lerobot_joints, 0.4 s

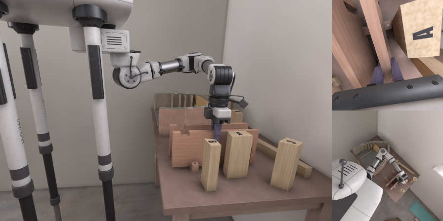R joints -10 101 93 121 82 82 -96, 500 -322 120, 0 0 -100, -26 -97 0, 18. Torso joints 601. Base. Camera 110 -807 386, 36 89 -27, 93 -37 2
{"j1.pos": -9.6, "j2.pos": 100.9, "j3.pos": 92.5, "j4.pos": 121.4, "j5.pos": 81.9, "j6.pos": 82.2, "j7.pos": -96.2, "grip.pos": 16, "t1.pos": 600.5, "forward.pos": 0.0, "left.pos": 0.0, "turn_left.pos": 0.0}

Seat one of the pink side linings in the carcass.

{"j1.pos": -10.5, "j2.pos": 103.9, "j3.pos": 85.4, "j4.pos": 120.0, "j5.pos": 75.8, "j6.pos": 86.9, "j7.pos": -94.9, "grip.pos": 0, "t1.pos": 602.0, "forward.pos": -0.2, "left.pos": 0.0, "turn_left.pos": 0.0}
